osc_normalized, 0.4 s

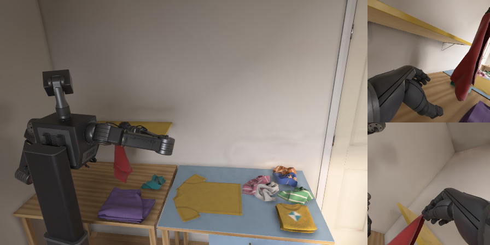R 436 -36 1250, 24 79 -57, 17 54 82, 0, tips 11 38 105, 18 42 105, 4 38 105, -10 38 102, -23 40 92. L 391 193 1001, 2 -83 -56, -98 9 -17, 62, tips 13 -2 104, 17 -77 106, 3 -76 105, -11 -77 102, -23 -78 91. Base. Camera -928 -1002 1906, 87 33 -36, 33 -94 -5

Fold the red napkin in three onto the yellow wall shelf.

[0.003, -0.006, 0.006, -0.004, 0.004, 0.324, 1.00, 0.000, 0.000, 0.000, 0.000, 0.000, 0.000, 0.000, 0.000, 0.000, 0.000, 0.000, 0.000, 0.000, 0.000, 0.000, 0.000, 0.000, 0.000, 0.000, 0.000, 0.000, -0.53, 0.000, 0.000, 0.000, 0.000, 0.000, 0.000, 0.000, 0.000, 0.000, 0.000, 0.000, 0.000, 0.000, 0.000, 0.000, 0.000, 0.000, 0.000]
